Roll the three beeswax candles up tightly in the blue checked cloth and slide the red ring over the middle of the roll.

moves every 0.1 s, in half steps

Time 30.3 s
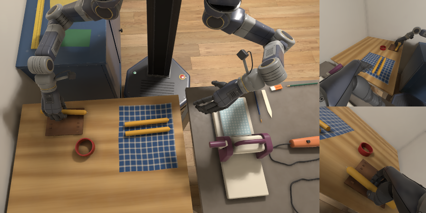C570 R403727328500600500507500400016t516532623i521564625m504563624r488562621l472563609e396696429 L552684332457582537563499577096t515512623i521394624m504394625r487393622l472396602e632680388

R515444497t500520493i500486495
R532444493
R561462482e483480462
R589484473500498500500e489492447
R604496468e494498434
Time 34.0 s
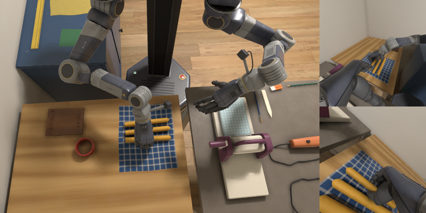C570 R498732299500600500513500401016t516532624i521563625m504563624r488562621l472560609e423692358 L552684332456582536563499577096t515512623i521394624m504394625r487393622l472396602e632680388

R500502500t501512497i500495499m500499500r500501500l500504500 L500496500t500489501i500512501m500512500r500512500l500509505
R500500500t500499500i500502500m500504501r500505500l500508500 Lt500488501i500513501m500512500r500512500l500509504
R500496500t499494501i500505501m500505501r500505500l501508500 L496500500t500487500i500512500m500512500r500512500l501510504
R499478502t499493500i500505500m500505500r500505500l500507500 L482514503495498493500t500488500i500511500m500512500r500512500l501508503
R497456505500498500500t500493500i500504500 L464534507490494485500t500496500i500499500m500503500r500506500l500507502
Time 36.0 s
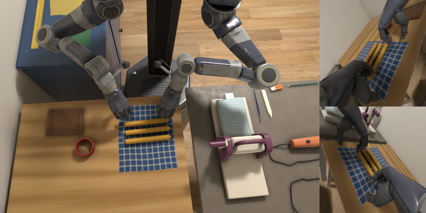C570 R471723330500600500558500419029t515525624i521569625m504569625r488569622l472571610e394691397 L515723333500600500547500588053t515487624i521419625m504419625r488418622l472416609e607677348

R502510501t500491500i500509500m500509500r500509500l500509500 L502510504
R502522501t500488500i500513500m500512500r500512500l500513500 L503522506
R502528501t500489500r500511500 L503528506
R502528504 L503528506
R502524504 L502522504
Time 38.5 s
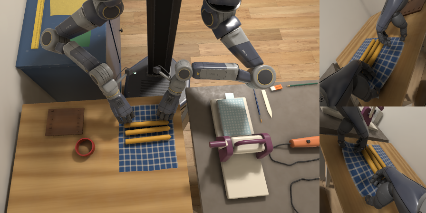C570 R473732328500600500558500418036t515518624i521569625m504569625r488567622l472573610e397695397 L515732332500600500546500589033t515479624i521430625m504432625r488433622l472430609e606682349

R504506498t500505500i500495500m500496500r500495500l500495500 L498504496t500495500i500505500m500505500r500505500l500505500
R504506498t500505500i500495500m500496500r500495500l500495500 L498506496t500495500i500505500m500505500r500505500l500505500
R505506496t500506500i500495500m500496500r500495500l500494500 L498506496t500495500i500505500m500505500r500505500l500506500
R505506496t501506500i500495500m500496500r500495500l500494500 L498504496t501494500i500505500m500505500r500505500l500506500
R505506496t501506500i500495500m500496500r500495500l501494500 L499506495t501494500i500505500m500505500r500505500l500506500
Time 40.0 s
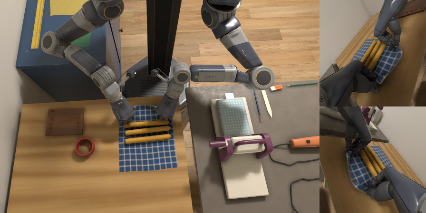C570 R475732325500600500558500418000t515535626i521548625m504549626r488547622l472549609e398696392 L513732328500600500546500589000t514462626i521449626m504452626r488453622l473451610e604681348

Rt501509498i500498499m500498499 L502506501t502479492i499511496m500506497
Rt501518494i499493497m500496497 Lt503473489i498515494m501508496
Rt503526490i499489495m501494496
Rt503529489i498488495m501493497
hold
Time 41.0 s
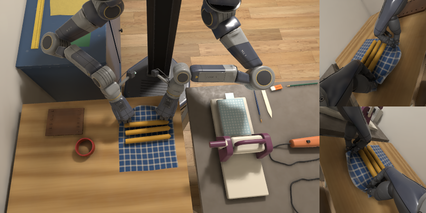C570 R475732325500600501557501418000t515537626i524547624m504547625r488547622l472549609e398695392 L513731328500600501546499589000t513461625i519449626m504452626r488453622l473452610e605681348

R504470493505504503500 L501472491506496497500
R502464489508506507500 L499468486506496497500
R504468481508506507500 L500468479507494495500
R504474472509506505500 L502472473510494494500
R504480465507506504500 L502480464509494496500e489476487
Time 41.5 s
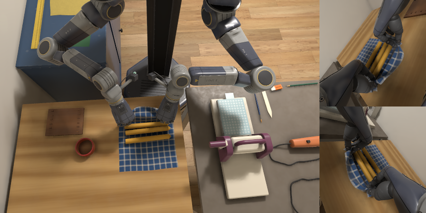C570 R475723319495599509553510416000t515538625i524547625m504547625r488547622l472549609e400689380 L513723322505599510541489590000t513461625i519449626m504452626r488453622l473452610e601676343

R504488461505506503500 L502488462505494499500
R504494461503506502500 L504494461503494499500
R504500461502504504500 L504500461503496499500
R504502461501504503500 L504502461501496498500
R504502461e515490474 L504502461501496498500
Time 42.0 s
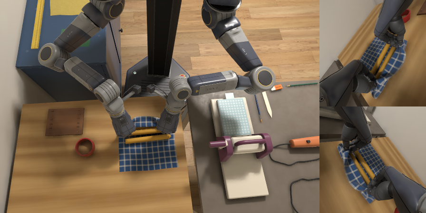C570 R476723309493599512549514414000t515538625i524547625m504547625r488547622l472549609e405685370 L514722312505599513537486592000t513461625i519449626m504452626r488453622l473452610e599673342

R502502464500502500500e514488476 L502504464
R502504469500502500500e514492480 L502504469500498500500
R503504471500502500500 L503504471
R502504473500502500500 L503504474500498500500
R502504473 L503504474e493498496
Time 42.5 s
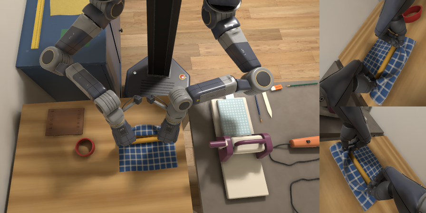C570 R477724299493599513547515413000t515538625i524547625m504547625r488547622l472549609e408683365 L514724302505599514535485592000t513461625i519449626m504452626r488453622l473452610e598673341

R502504473498502499500 L502504473499498502500e496492495
R503504474 L503504474e493498496
R502504476499502502500 L503504474498498499500
R502502485 L503504483
hold
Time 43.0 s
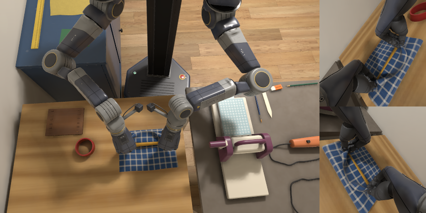C570 R477725293493599513546515412000t515538625i524547625m504547625r488547622l472549609e411682361 L515725295505599514534485593000t513461625i519449626m504452626r488453622l473452610e596673340

R500500500
hold
hold
hold
hold
R501498498498500499500t503525490i496490495 L500498496t504475490m500507496r500499500l499499500
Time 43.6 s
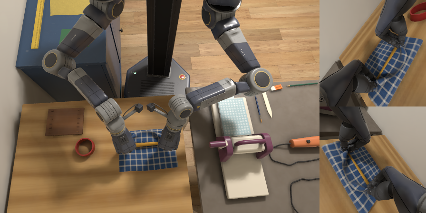C570 R477725293493599513546515412000t515538625i524547625m504547625r488547622l472549609e411682361 L515725295505599514534485593000t513461625i519449626m504452626r488453622l473452610e596673340

R500496493497498498500t502516494i497496498m500501499r499505500l499505501 L501498491497502501500t503484493i501507497m500500497r499494500l499495500
R499496490497498498500t501500498i498509501m500510500r500512500l501510501 L501498491496502502500t502500498i502492501m500491499r500488500l498487501
R501498491497498498500t500490499i499513500m500515500r500516501l500519501 L502498492496502502500t502511499i502486500m501485500r500484501l499482500
R501498491495498497500t501487500i499517500m500513500r501511500 L503498490495502501500t501514500i501485499m501487500r501490500l500484500
R500498488493498496500i499514500m500511500r500508499l500508499 L503498488492502502500m500488500r500492500l502494499
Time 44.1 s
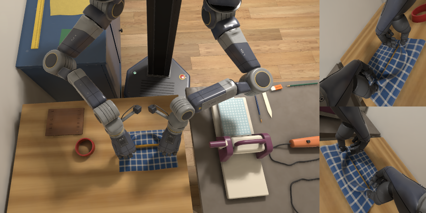C570 R477725289495600509548510413018t515530624i522563625m504562625r488562622l472567610e412683362 L515725292504599510536490593019t515471624i521435625m504438625r488438622l471433610e597673340

R499500481491498495500t500495500i499507500r500505499l500503499 L504500481491502504500t500505500i500496500m500494500r500495499l501497499
R500502477488500493500t500499500 L505502475488502505500
R502504473490498494500i500499500 L504504472488502505500
R503504471493498496500 L503504471491502504500e502502501
R504502472495498497500 L503504471495502501500
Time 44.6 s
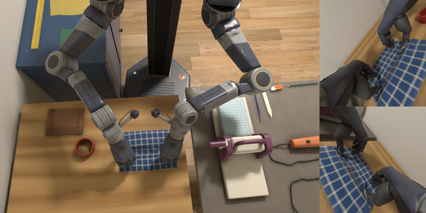C570 R478726281500600501549501413024t515527624i521566625m504567625r487567621l472568609e413686362 L516726284500600500538499593025t515473624i521433626m504434625r488433621l472431609e598675341

R505502475497496498500e512488484 L501502475497504501500t500499500
R504500486e509490489 L499500486
R500498496
L499498502
hold
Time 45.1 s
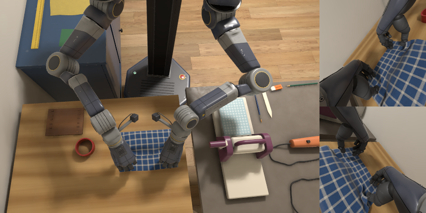C570 R478726278501600500551500414024t515527624i521566625m504567625r487567621l472568609e414685360 L516726281500600500539500592024t515472624i521433626m504434625r488433621l472431609e597675341

hold
hold
R515500506499488502500 L500502507
R527500509499476502500 L497506512500502500500
R533500510500472500500 L495508513500504500500
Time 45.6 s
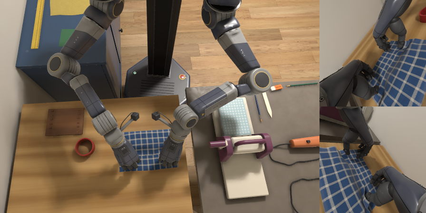C570 R481726279500600499558500419024t515527624i521566625m504567625r487567621l472568609e415685359 L516727282500600500540500592024t515472624i521433626m504434625r488433621l472431609e597675341

R531500511500472500500 L495508513
R526506515500478500500 L496510511500502500500
R518512517500484500500 L497510510500502500500
R509516517500490500500 L498510508
R502516513 L499510506
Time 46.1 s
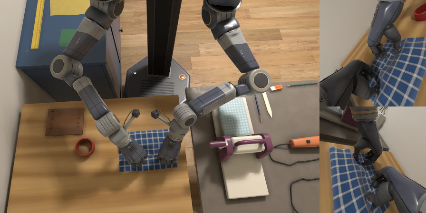C570 R487730283500600500573500431024t515527624i521566625m504567625r487567621l472568609e418686359 L514730284500600500542500591024t515472624i521433626m504434625r488433621l472431609e597677342

R499516509 L500510504
R500516507 L500510507
R500508521 L500506521
R498502536e481506517 L498502536
R497502545e478506522 L497502545t500501500
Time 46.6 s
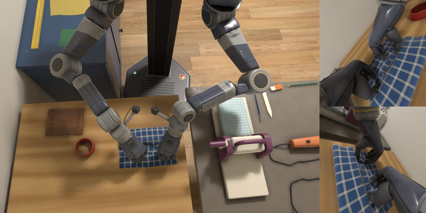C570 R487732288500600499573500431023t514528624i521566625m504567625r487567621l472568609e415689362 L514732289500600499542501591023t515472624i521433626m504434625r488433621l472431609e599679343

R496502546e479510525 L496502546
R496502546 L496502546
R495498544t501498500 L498498543i501501500e509500505
R499482530 L499482530t501501501e507488500
R498462515t502498500 L499462513e501482494
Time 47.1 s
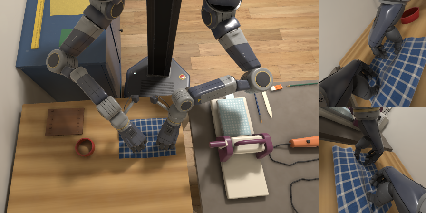C570 R486731298500600499573500431024t515527624i521566625m504567625r487567621l472568609e410691368 L513730299500600500542500591024t515473624i521434626m504434625r488433621l472431609e601680345

R495454513500502500500t501499500 L499454513e500480493
R491458523500506500500t500501500 L499458525i499499500e505480496
R484474548500514500500t499501500 L496472551e504492500
R474490573500520500500 L494490575e507502504
R471498582501522498500 L495498585
